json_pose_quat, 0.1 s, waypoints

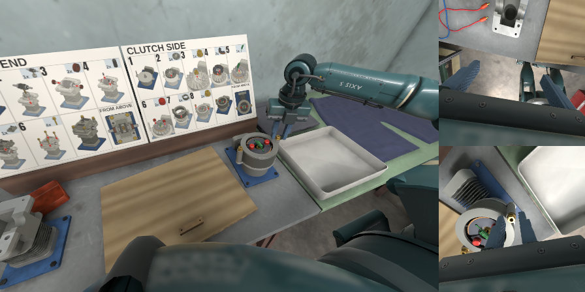R 425 -369 946, 1 0 -100, -45 -90 0, 25. L 299 330 1127, 0 0 -100, 0 -100 0, 110. Base. Camera 105 -30 1311, 66 -27 -70, -37 -93 0
{"right": {"position": [0.425, -0.369, 0.946], "rotation": [0.001, 0.973, -0.229, 0.004], "gripper": 0.025}, "left": {"position": [0.299, 0.330, 1.127], "rotation": [0.000, 1.000, 0.001, 0.000], "gripper": 0.110}, "base": [0.000, 0.000, 0.000]}

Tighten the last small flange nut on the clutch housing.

{"right": {"rotation": [0.000, 0.994, -0.109, 0.004], "gripper": 0.000}}
